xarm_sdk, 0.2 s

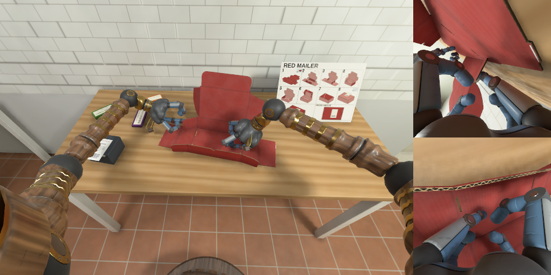R 688 -14 18, 4 44 -90, 80 52 29, 11, tips 0 4 177, 34 0 132, 0 34 132, -34 0 132. L 783 242 52, 12 -87 -47, 3 48 -88, 15, tips 0 0 179, 34 0 132, 0 -34 132, -35 0 132. Base. Camera 113 15 728, 64 11 -76, 17 -99 0
right.set_servo_cartesian([687.7, -14.0, 18.0, 162.2, -19.6, 129.1])
right.set_gripper_position(48)
right.move_thumb(0.0, 3.8, 176.5)
right.move_index(34.3, 0.0, 132.1)
right.move_middle(0.2, 34.4, 132.0)
right.move_ring(-34.2, -0.4, 131.8)
left.set_servo_cartesian([783.2, 241.9, 52.0, -118.2, 4.8, -175.0])
left.set_gripper_position(64)
left.move_thumb(0.0, 0.2, 179.1)
left.move_index(34.5, -0.5, 131.7)
left.move_middle(0.5, -34.2, 132.5)
left.move_ring(-34.5, 0.2, 132.5)
base.move(0.0, 0.0, 0.0)

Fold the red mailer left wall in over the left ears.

right.set_servo_cartesian([686.7, -13.9, 12.2, 162.8, -19.6, 128.9])
right.set_gripper_position(126)
right.move_thumb(0.0, -14.7, 185.0)
right.move_index(34.2, 0.0, 132.2)
right.move_middle(0.1, 33.9, 132.2)
right.move_ring(-34.1, -0.5, 131.6)
left.set_servo_cartesian([763.5, 233.6, 50.9, -117.6, 4.5, -166.6])
left.set_gripper_position(65)
left.move_thumb(0.0, 0.5, 179.1)
left.move_index(34.8, -0.5, 132.0)
left.move_ring(-34.1, 0.7, 132.4)
base.move(-0.2, -0.1, 0.0)
